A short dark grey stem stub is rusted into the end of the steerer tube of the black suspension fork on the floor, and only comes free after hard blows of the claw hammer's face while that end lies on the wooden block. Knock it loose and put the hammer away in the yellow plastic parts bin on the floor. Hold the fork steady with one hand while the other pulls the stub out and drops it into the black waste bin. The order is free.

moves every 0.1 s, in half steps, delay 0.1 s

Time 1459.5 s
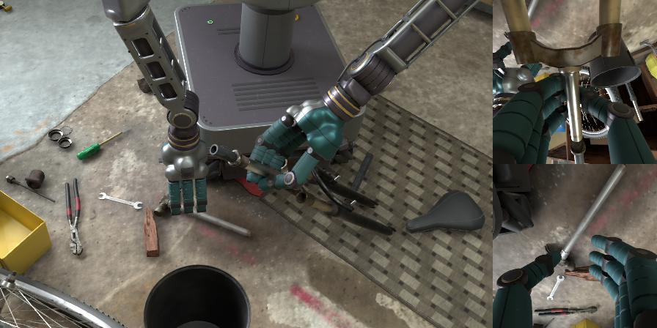C550 R478823491500600499518499402071t500451735i537554739m500550739r463554738e445630502 L530751451439573470534490407000t500510730i537494735m500488735r463499732e644600512

Rt500441496i500587474m500556494r500587474
Rt500462492i500555471m500534493r500555471
Rt500482495i500527481r500528481
Rt500494498i500514489r500514489 Lt500485492m500512495
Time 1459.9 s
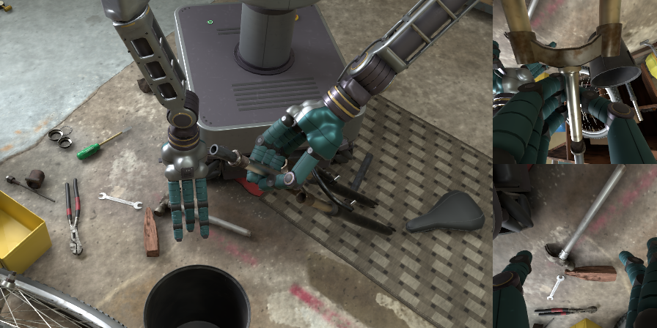C550 R478823491500600499518499402198t500387734i537655715m500613735r463655714e445630502 L530751451439573470534490407000t500510730i537494735m500488735r463499732e644600512

Rt500496499
Rt500500499m500499500
R496494500500506500500t500507499m500493500
R491492496500514500500t500511499m500488500
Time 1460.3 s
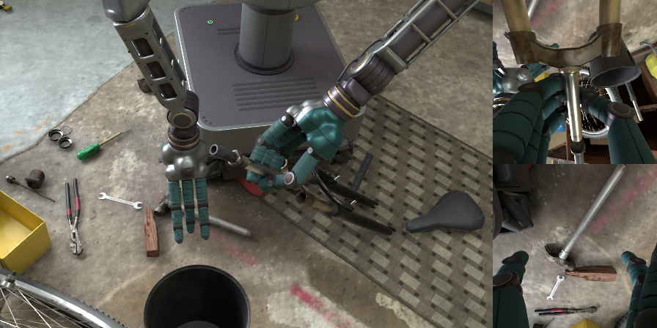C550 R478823491500600499518499402202t500383732i537662709m500615735r463664707e445630502 L530751451439573470534490407000t500510730i537494735m500488735r463499732e644600512

R485490494500524500500t500511500m500488500
R482488491498532499500t500508500m500489500 Lt500484492m500513495
R478486491498538499500t500506500m500489500
R478486491500538500500t500506500m500489500
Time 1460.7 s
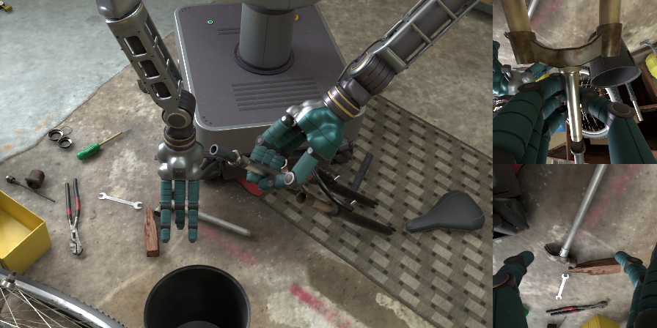C550 R475822490500600499499499400176t500396732i537661709m500600735r463664707e441630504 L530751451439573470534491407000t500510730i537494735m500488735r463499732e644600512

R480486490501538498500t500506500m500489500e471500518
R479486489500538500500t500507500m500488500
R474486489498538499500t500508499m500488500
R479484489498538499500t500508499m500488500
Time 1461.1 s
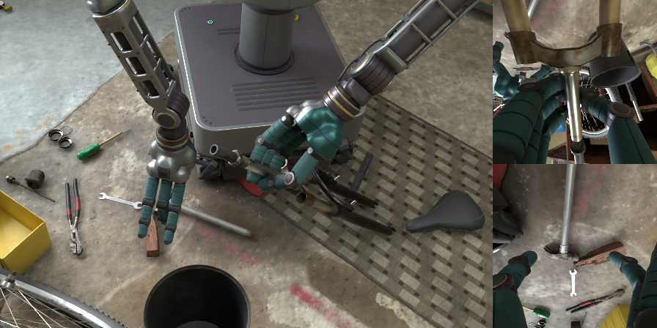C550 R470820488499600500471500404154t500403733i537661709m500586735r463664707e434630508 L530751451439573470534490407000t500510730i537494735m500488735r463499732e644600512

R476486490498538499500t500508499m500488500
R480486490498538499500t500508500m500488500
R479488494500538500500t500509500m500488500e477506525
R483490495500538500500t500510500m500488500
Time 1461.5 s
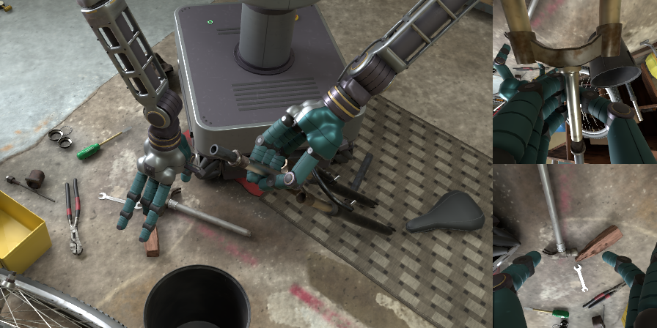C550 R466818485500600499446499416131t500412732i537661709m500571735r463664707e428629512 L530751451439573470534491407000t500510730i537494735m500488735r463499732e644600512

R487494501498536499500t500510500m500488500
R491496505498536499500t500510500m500488500
R493498506498538499500t500510500m500488500
R493498506498538499500t500510500m500488500e484520534
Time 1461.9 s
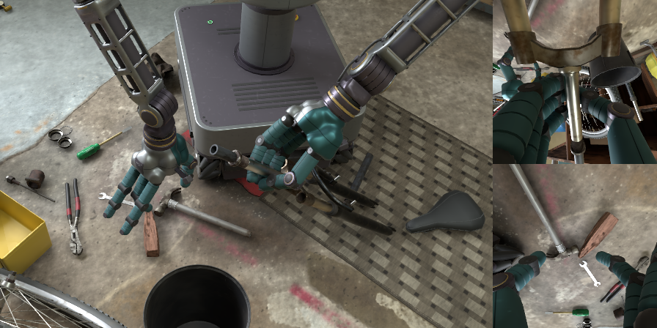C550 R463817485500600500425500434106t500423732i537661709m500557735r463664707e424631517 L530751451439573470534490407000t500510730i537494735m500488735r463499732e644600513

R493498508498538499500t500510500m500488500e483520536
R493498508498538499500t500512500m500488500e486520535
R493500508498538499500t500512500m500488500e487518531
R494500508498538499500t500512500m500489500e489520532
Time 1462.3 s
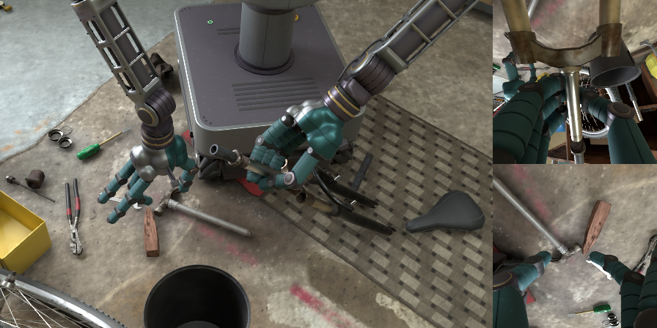C550 R462818487500600500410500457079t500435732i537661709m500543735r463664707e420634523 L530751451439573470534490407000t500510730i537494735m500488735r463499732e644600513

R494498508500538500500t500512500m500495500e491520533
R495498507498538499500t500512500m500496500
R493498508497538501500t500512500
R492500510497536501500t500512500
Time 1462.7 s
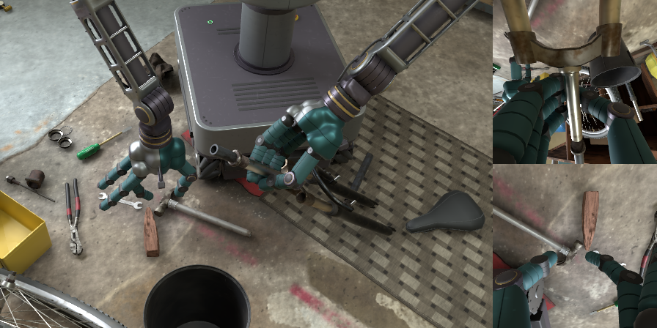C550 R460818488500600500401500484058t500448732i537661709m500535735r463664707e417637530 L530751451439573470534490407000t500510730i537494735m500488735r463499732e644600512

R494498508498536499500t500512500
R494500508500538500500t500502499i500502498m500496499
R493498508500538500500t500501500i500503497m500500499e496520535 Li500509496
R495498507498538499500t500504500m500501500
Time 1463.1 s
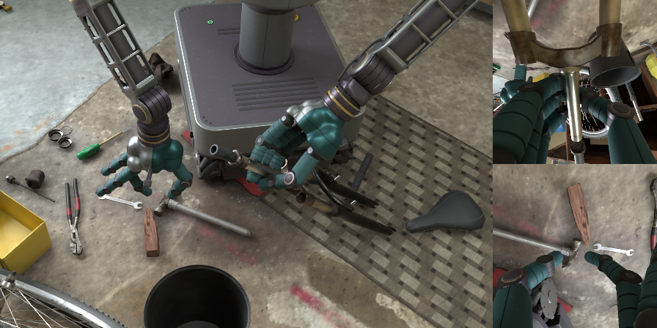C550 R459819490500600500401500512046t500458732i537661710m500532734r463664707e416640536 L530751451439573470534490407000t500510730i537494735m500488735r463499732e644600513

R494500510497538501500t500506499i500502498m500495499r500498501
R498504514497538501500t500511497i500497502m500486496r500493506e500516526
R508510529497538501500t500502500i500504496m500501500r500501499e505514515
R514518545497536501500t500500501e507514516
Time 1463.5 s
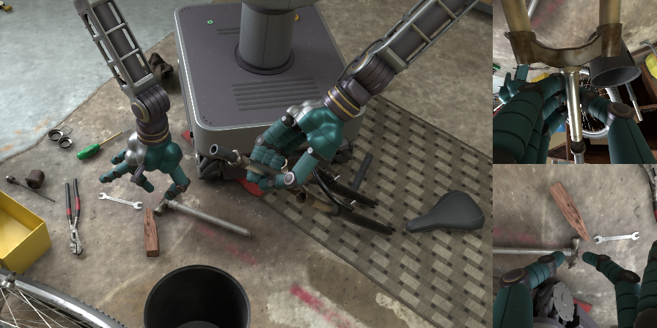C550 R458820492500600500408500539032t500465730i537656714m500525732r463660710e415643543 L530751451439573470534490407000t500510730i537494735m500488735r463499732e644600513

R525526556498532499500e512518513
R529528557500528500500i500504496e515522515
R526524552500522500500i500504496e515516506
R521518543500516500500e512514507
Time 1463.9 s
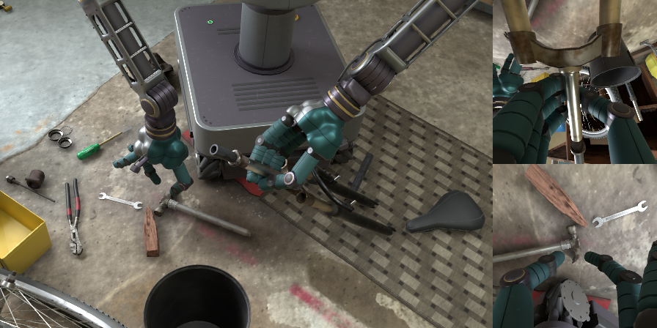C550 R463826503500600500419500559042t500463732i537658713m500533734r463664707e416646546 L530751451439573470534490407000t500510730i537494735m500488735r463499732e644600513

R511508526500510500500i500504496e508510506
hold
Ri500504496
Ri500504497
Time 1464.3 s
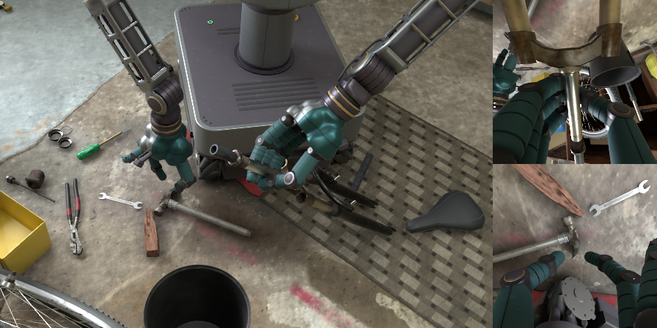C550 R465828508500600500423500564042t500463732i537654715m500533734r463664707e417648549 L530751451439573470534490407000t500510730i537494735m500488735r463499732e644600512

Ri500505496
R499502502500502500500t500504500i500510491m500498501
R499516508500508500500t500505500m500496501e517510490
R499532513500516500500t500505500e528516485
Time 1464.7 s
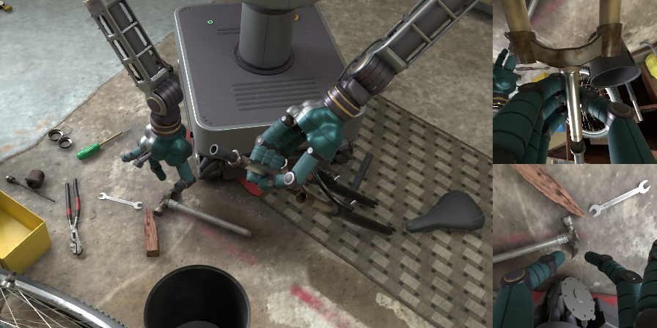C550 R465829508500600500424500565040t500465732i537659712m500533735r463664707e417648548 L530751451439573470534490407000t500510730i537494735m500488735r463499732e644600513

R500538511499516502500t500501500m500498500e534522490
R500538511499514502500t500505499i500503497m500492498r500496503e538522487
R501538507t500501500i500505495m500499500r500500499e541518480
R499534502497504501500t500503499i500504496m500494498r500498502e541518480
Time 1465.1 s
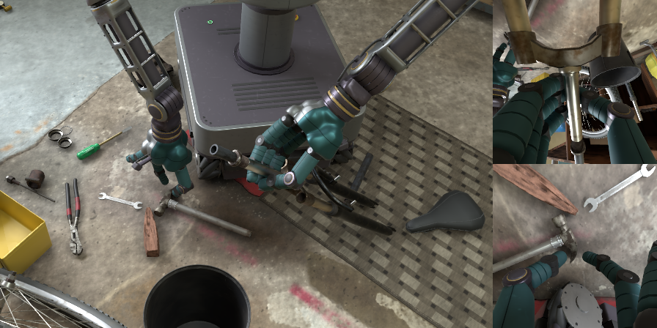C550 R465837510500600500431500573030t500469732i537658712m500527734r463662708e423652546 L530751451439573470535490407000t500510730i537494735m500488735r463499732e644600512

R501526503t500500501i500504496m500502501r500503498e535516482
R502516501
R498506499i500504496
R500498500i500504496m500501500
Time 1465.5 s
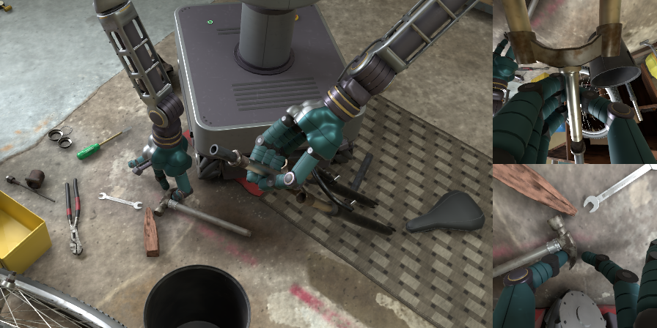C550 R465843510500600499432501573030t500469732i537656714m500527735r463664707e430655543 L530751451439573470534490407000t500510730i537494735m500488735r463499732e644600512

Ri500504496
Ri500505496
Rt500502500i500511491m500499500
Rt500506499m500495500
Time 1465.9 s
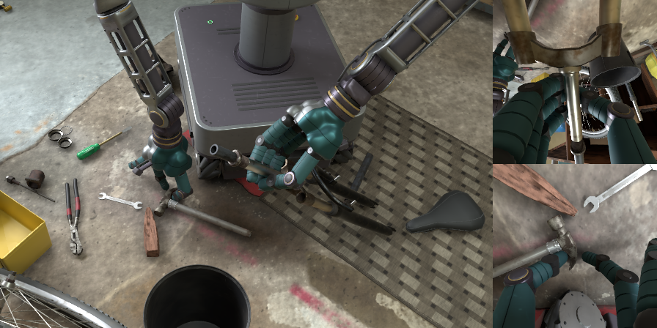C550 R465843510500600499432500573030t500469732i537655715m500528734r463664707e430655543 L530751451439573470534490407000t500510730i537494735m500488735r463499732e644600512

hold
Rt500506500m500495500
Rt500501500m500495500
Rt500499500m500495500
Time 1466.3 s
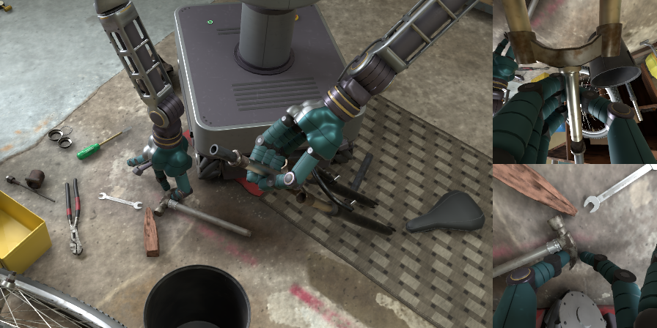C550 R465843510500600499432500573020t500474732i537662709m500522735r463664707e430655543 L530751451439573470534490407000t500510730i537494735m500488735r463499732e644600512

Rm500495500
Rm500495500
Rm500495500
Rm500495500
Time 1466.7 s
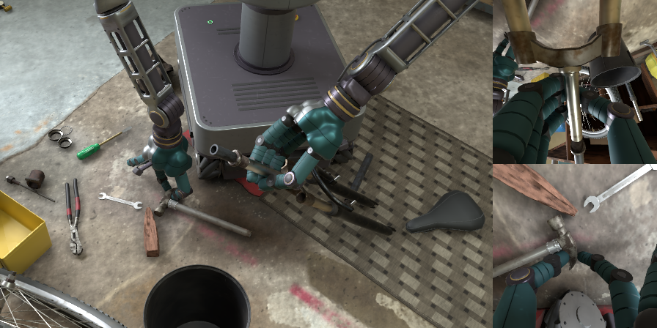C550 R465843510500600499432500573016t500473732i537662709m500517735r463664707e430655543 L530751451439573470534490407000t500510730i537494735m500488735r463499732e644600512

Rt500502499m500498499
Rt500507498i500499501m500491496r500497503
Rt500511496i500493506m500485493r500491508
Rt500512496i500488510m500484493r500487510
R500496500500500500500i500487510m500483493r500488509
Rt500512496i500488509m500481492r500488509
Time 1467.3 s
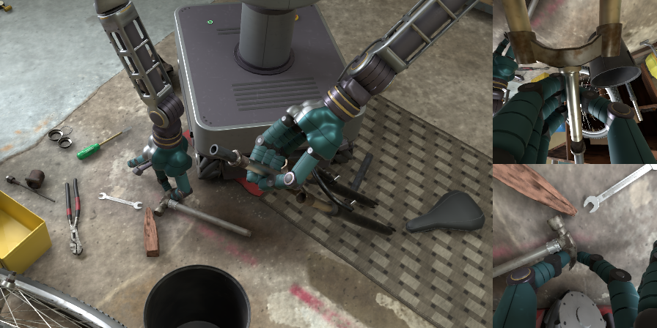C550 R465843510500600500432500573011t500475731i537656714m500514734r463656714e430655543 L530751451439573470534490407000t500510730i537494735m500488735r463499732e644600512

Rt500514495i500492506m500478490
R500496500500500500500t500516494i500492505m500475488r500499500
Rt500518493i500495503m500473487r500501499
hold
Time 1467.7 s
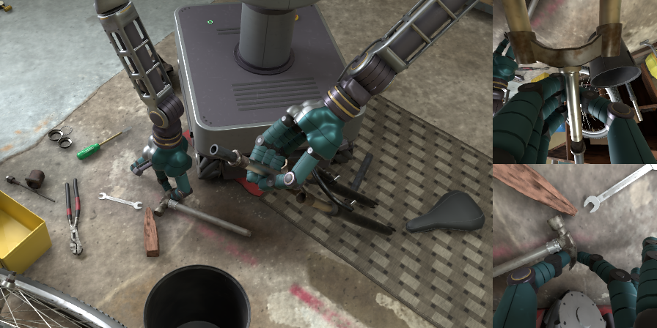C550 R465844510500600500432500573010t500476731i537644723m500514734r463641725e431655543 L530751451439573470534490407000t500510730i537494735m500488735r463499732e644600512

Rt500511496m500482492r500504498
Rt500502499i500501499m500496498r500503498
Rt500499500m500501500
Rt500498500i500501499m500501500
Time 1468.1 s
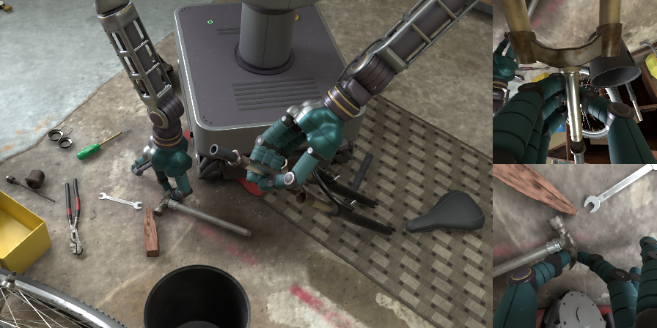C550 R465843510500600500431500573011t500476731i537641725m500515734r463639726e431655542 L530751451439573470534490407000t500510730i537494735m500488735r463499732e644600512

Rt500498500i500501500m500501500r500499501
Rt500497500m500502500r500500501
Rt500496500i500502499m500505500r500501500
Rt500496500r500501499
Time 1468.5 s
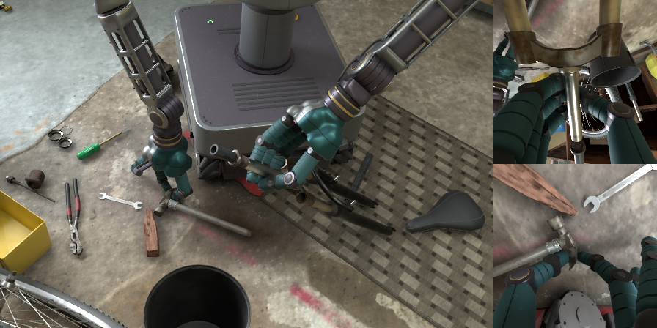C550 R465843510500600500432500573016t500473732i537643724m500517734r463640726e431655543 L530751451439573470534490407000t500510730i537494735m500488735r463499732e644600512

Rm500503500
Rt500499500i500505496m500503500r500507495
R504496502500504500500t500501500i500512491m500503500r500515489
R510496502500516500500t500503500i500515489m500503500r500517487e510500487
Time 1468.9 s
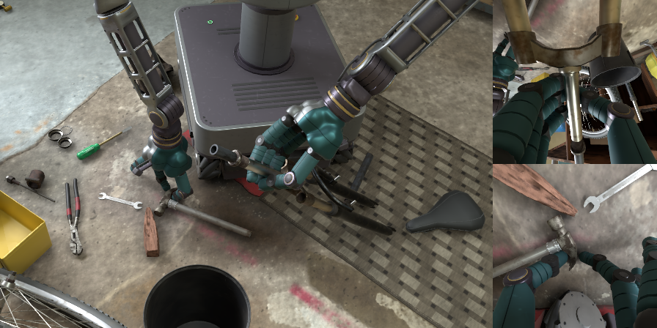C550 R465843510500600500432500573024t500470732i537645722m500522734r463643723e431655543 L530751451439573470534490407000t500510730i537494735m500488735r463499732e644600512

R516496504500524500500i500514489r500516487e514498482
R510496502500518500500i500509492r500511491e512500486
Ri500506495m500501500r500507494e507502492
hold
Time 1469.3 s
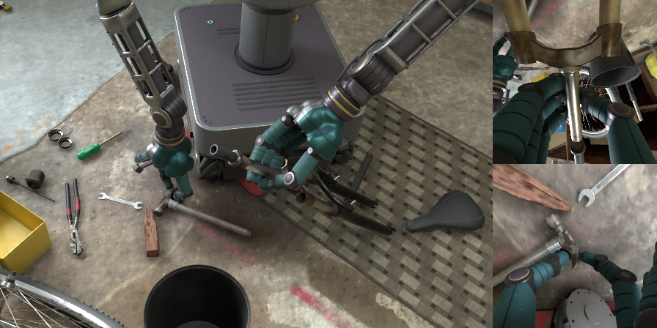C550 R466844511500600500442500581024t500472732i537661709m500524734r463662709e432655541 L530751451439573470534490407000t500510730i537494735m500488735r463499732e644600513

R502496501t500503500i500502498m500496500r500502498
Rt500504500m500495500r500501499
Rt500504500
Rt500504500i500501499m500495500
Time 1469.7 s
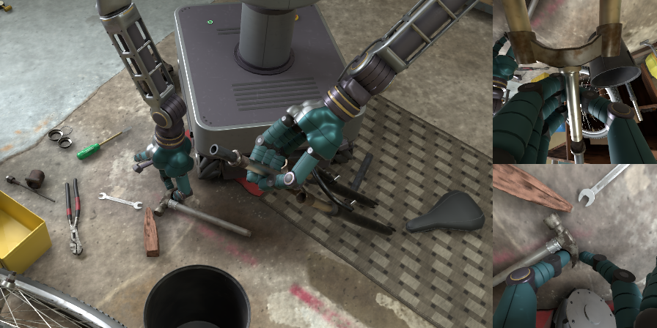C550 R467844511500600500441500581018t500475731i537663707m500521735r463664707e432655540 L530751451439573470534490407000t500510730i537494735m500488735r463499732e644600512

Rt500504500m500495500
Rt500504500m500495500
Rt500504501m500500499
Rt500504500m500501499
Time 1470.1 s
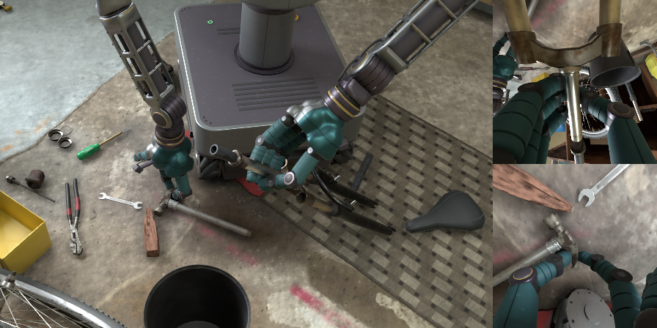C550 R467844511500600500441500581010t500479731i537664707m500517735r463664707e432655540 L530751451439573470534490407000t500510730i537494735m500488735r463499732e644600512

Rt500501500m500497499
Rt500506497i500495505m500485495r500495505
R500496500t500513494i500490508m500474490r500490508
Rt500517492i500490508m500470486r500490508
Ri500490508m500472487r500487511
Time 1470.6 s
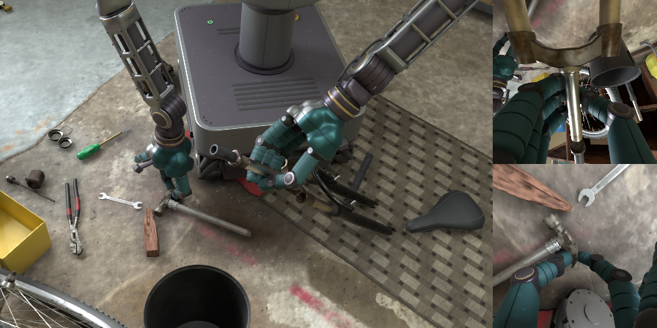C550 R467844511500600500441500581006t500481731i537657713m500515734r463657713e432655540 L530751451439573470534490407000t500510730i537494735m500488735r463499732e644600512

Rt500517492i500490507m500472487r500493505
Rt500514494i500490507m500476490r500495503
Rt500509496i500489507m500484494r500494504
Rt500507497i500489507m500487495r500492505
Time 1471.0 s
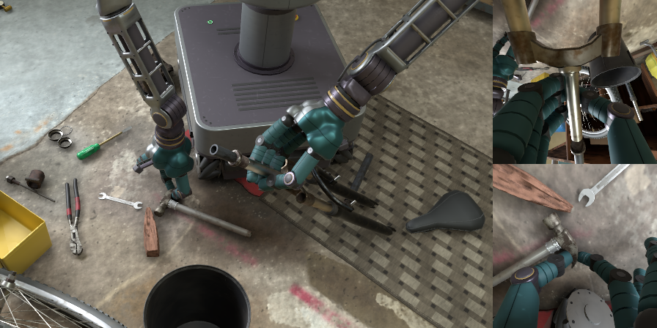C550 R467844511500600500441500581005t500482731i537646721m500515734r463644723e432655540 L530751451439573470534490407000t500510730i537494735m500488735r463499732e644600512

Ri500489506r500492505
Ri500489506m500487495r500495503
Ri500490505r500496502
Ri500491504
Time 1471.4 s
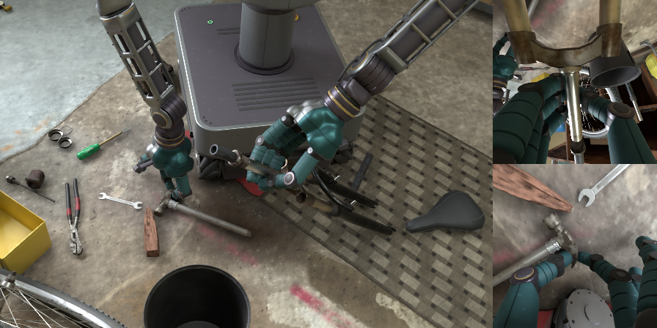C550 R467844511500600500441500581006t500481731i537633728m500515734r463637727e432655540 L530751451439573470534490407000t500510730i537494735m500488735r463499732e644600512

hold
Ri500496502r500497501
hold
Rr500496502
Rr500495502
hold
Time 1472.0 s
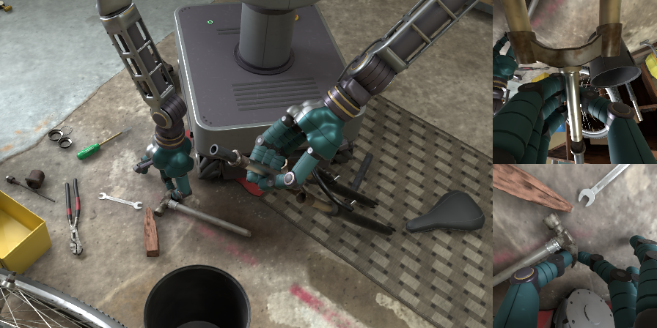C550 R467844511500600500441500581006t500481731i537625732m500515734r463631729e432655540 L530751451439573470534490407000t500510730i537494735m500488735r463499732e644600512

hold
R501490498503500503500r500496501
R502484496506500507500
R504480495510500508500t500509496m500485494r500498501
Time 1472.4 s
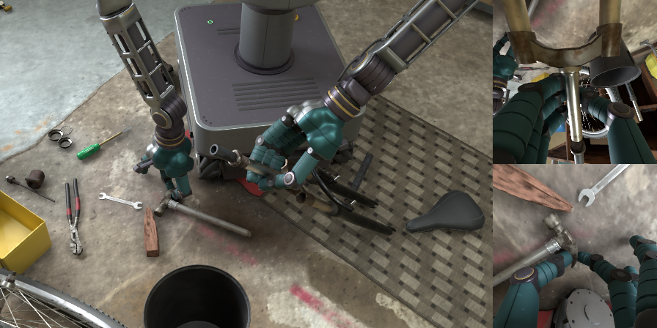C550 R467843511500600501441499581006t500481731i537624732m500515734r463626732e432655540 L530751451439573470534490407000t500510730i537494735m500488735r463499732e644600512

R506476496513500510500t500511496m500482493
R509474493515500511500t500513494m500480491
R512472492516498513500t500515494m500477490
R513470490518496514500t500517492m500474488
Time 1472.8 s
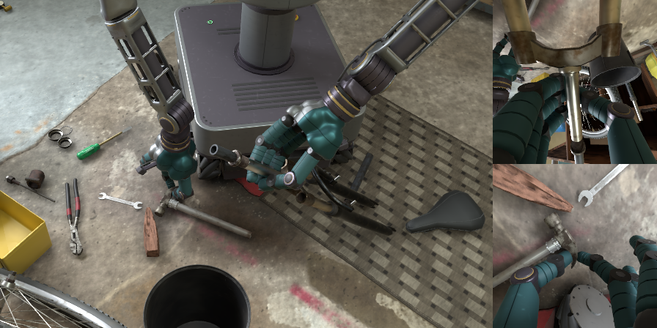C550 R468840510494599509442489581006t500481731i537624732m500515734r463624732e436653533 L530751451439573470534490407000t500510730i537494735m500488735r463499732e644600512

R515468489520496515500t500518492m500473487e563492441
R511470489520494515500e579486429
R510472487518490514500e586484427
R502472484513488512500e568486444
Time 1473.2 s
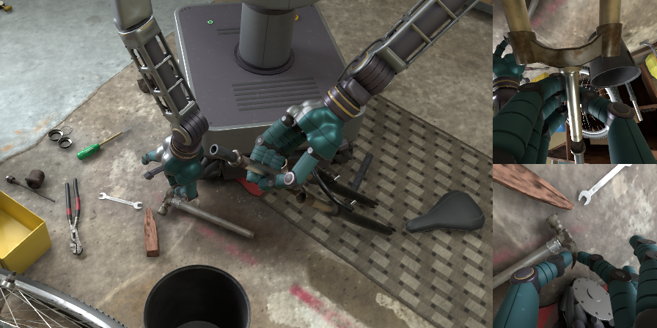C550 R470835508485596521442474577005t500481731i537624732m500515734r463624732e447650522 L530751451439573470535490407000t500510730i537494735m500488735r463499732e644600512

R499472482511486511500e552492463
R493472480509484510500e543494474
R495476481506486507500e537496478
R498484488503492503500e524498488
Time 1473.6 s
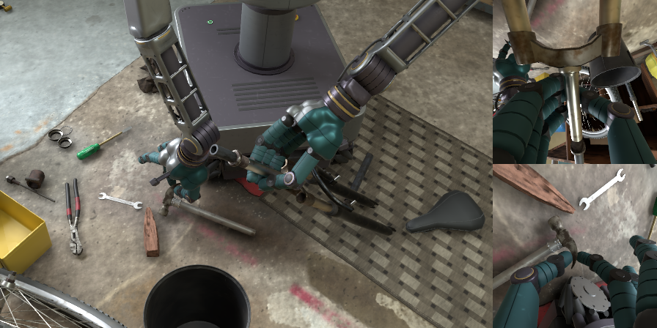C550 R469831505476593527437464569005t500481731i537624732m500515734r463624732e457648513 L530751451439573470535490407000t500510730i537494735m500488735r463499732e644600512

hold
R501494503499498502500
hold
hold
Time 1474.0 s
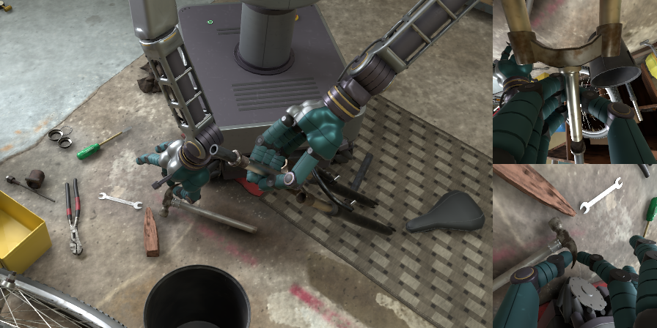C550 R469829503473592528436461566005t500481731i537624732m500514734r463624732e460647511 L530751451439573470534490407000t500510730i537494735m500488735r463499732e644600512

R497488490499492502500
R494482482501486503500
R495478476503482503500
R494480478502480505500
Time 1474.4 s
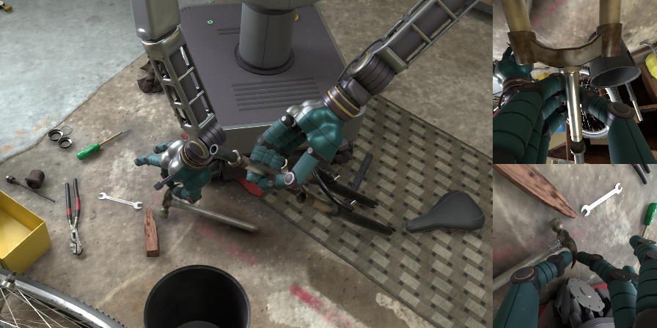C550 R469828502471592527433460563005t500481731i537624732m500514734r463624732e461646510 L530751451439573470534490407000t500510730i537494735m500488735r463499732e644600512

R495482476502478505500
R495482476502476505500
R493484475501474503500
R492486477499474502500
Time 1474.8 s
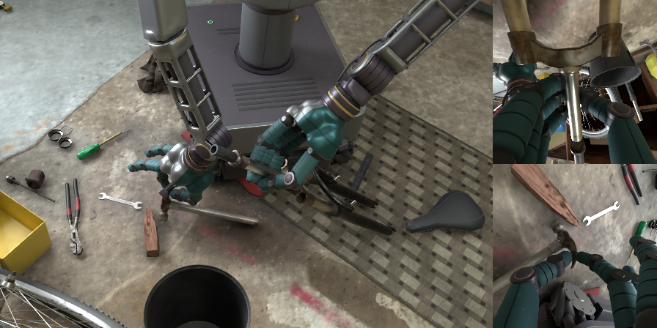C550 R467826497464590525426457551005t500481731i537624732m500514734r463624732e465645508 L530751451439573470534490407000t500510730i537494735m500488735r463499732e644600512

R494488478499476502500
R496488479499476502500
R493490480499476502500
R493492480499476502500
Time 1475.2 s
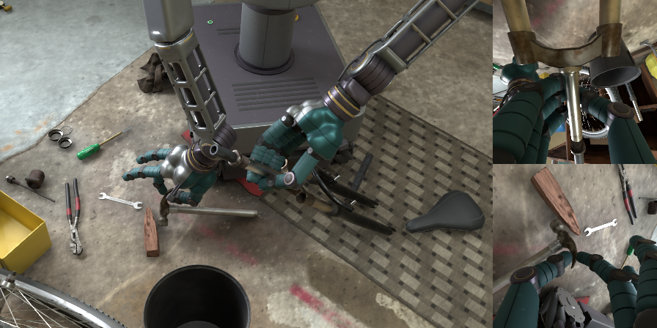C550 R466824492459589519418455536005t500481731i537624732m500514734r463624732e468644505 L530751451439573470534490407000t500510730i537494735m500488735r463499732e644600512

R497492481499478502500
R497494486498480499500
R496494488498482499500
R496494488498484499500
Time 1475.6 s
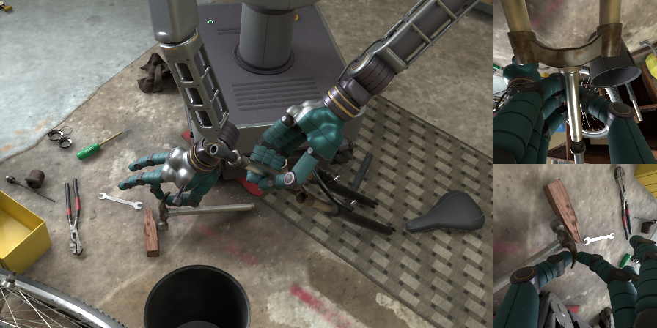C550 R464824488456589512414454523005t500481731i537624732m500514734r463624732e471643504 L530751451439573470534490407000t500510730i537494735m500488735r463499732e644600512

R499494493
R499494497
hold
hold
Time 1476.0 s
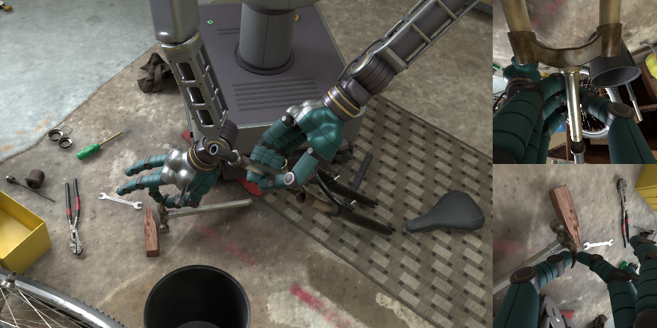C550 R464825487455589509413454517005t500481731i537624732m500514734r463624732e471643504 L530751451439573470534490407000t500510730i537494735m500488735r463499732e644600512

hold
R500474500
R500458500t500519491m500474488
R497448497
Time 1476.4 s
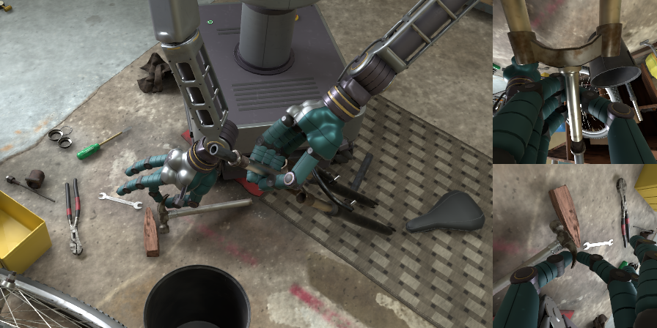C550 R464824487455589509413454517005t500481731i537624732m500514734r463624732e471642503 L530751451439573470534491407000t500510730i537494735m500488735r463499732e644600512

R497452501
R490458498
R483464495
R473474493503498499500
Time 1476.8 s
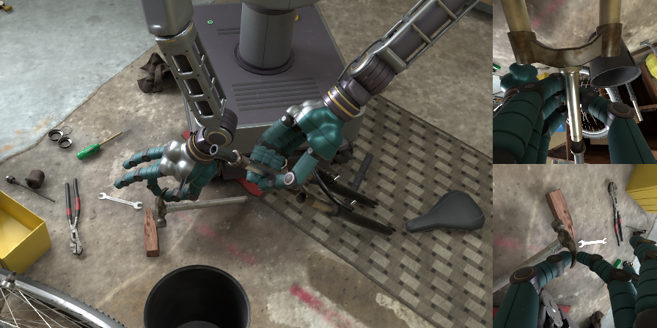C550 R463815486455589507413454517006t500480732i537624732m500514734r463624732e466633497 L530751451439573470534491407000t500510730i537494735m500488735r463499732e644600512

R467482491
R461488490m500475489
R461490490500500500500
R474490494
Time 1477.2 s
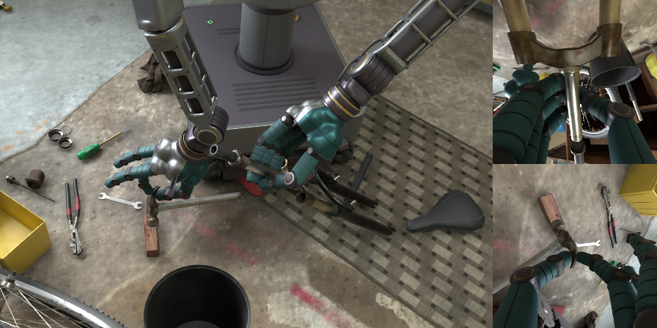C550 R456812484455589508412454515006t500480732i537624732m500514734r463624732e462630495 L530751451439573470534490407000t500510730i537494735m500488735r463499732e644600512

R491492496
hold
R502492501498500499500
hold
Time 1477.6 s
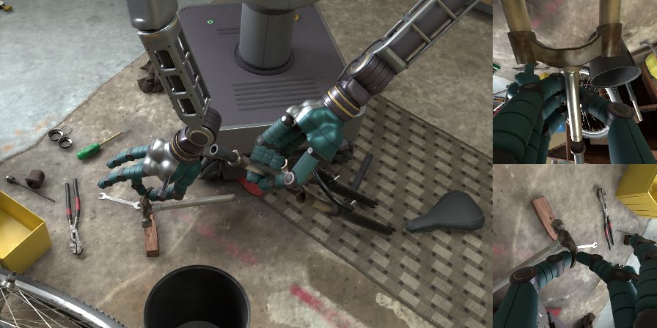C550 R453812484455589508412454515006t500480732i537624732m500514734r463624732e460630496 L530751451439573470534490407000t500510730i537494735m500488735r463499732e644600512

hold
hold
R483492495
R467492491499498497500
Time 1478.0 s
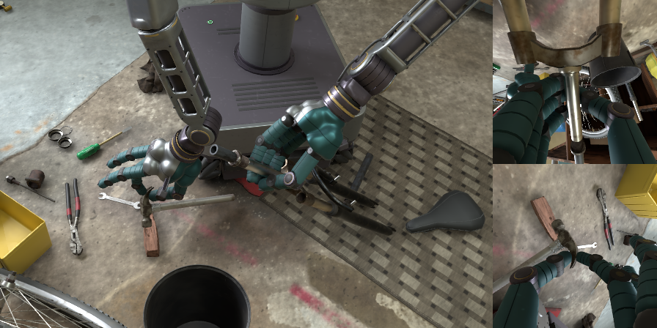C550 R453812484455589508413454515006t500480732i537624732m500514734r463624732e460629496 L530751451439573470534490407000t500510730i537494735m500488735r463499732e644600512

R453490487m500476490
R455490488499498497500
R455490488500496500500
R459492490500492500500
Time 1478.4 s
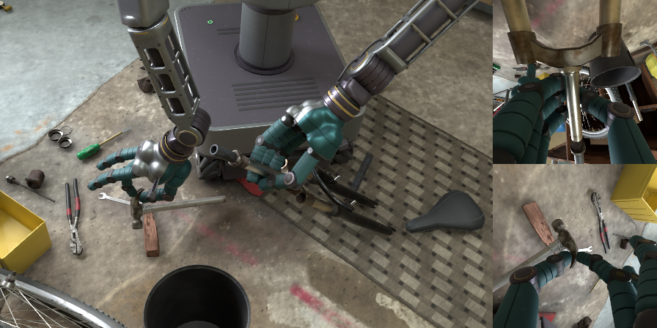C550 R445812481455589507412454514006t500480732i537624732m500514734r463624732e456628496 L530751451439573470534490407000t500510730i537494735m500488735r463499732e644600512

R459492490500490500500
R457490489500488500500
R455490488500486500500
R457490489500482500500
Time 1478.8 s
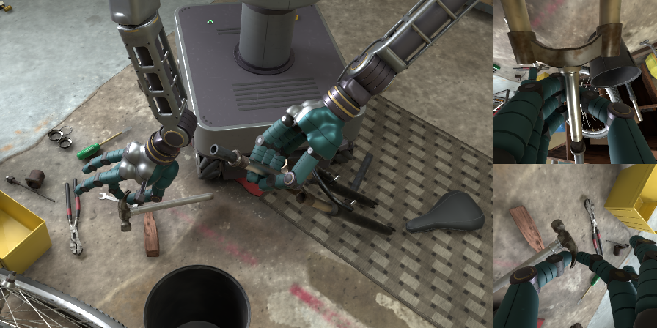C550 R436812479454589505412454508006t500479732i537624732m500514734r463624732e453628497 L530751451439573470534490407000t500510730i537494735m500488735r463499732e644600512

R460492488500480500500
R461492489500478500500
R463492489500478500500
R464490492502476501500
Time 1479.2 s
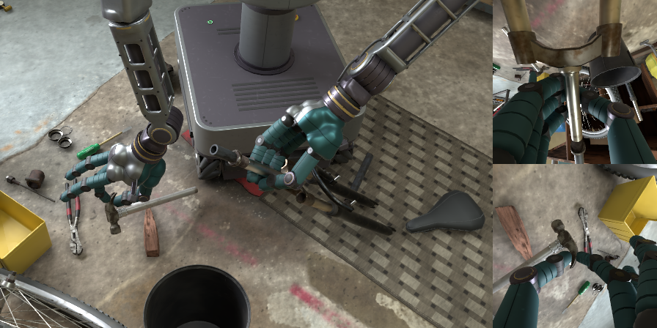C550 R427812476453588499412453495006t500479732i537624732m500514734r463624732e451626497 L530751451439573470534490407000t500510730i537494735m500488735r463499732e644600512

R471490492502476501500
R473490493502476501500e486498503
R478492495502478501500
R481492499501478503500
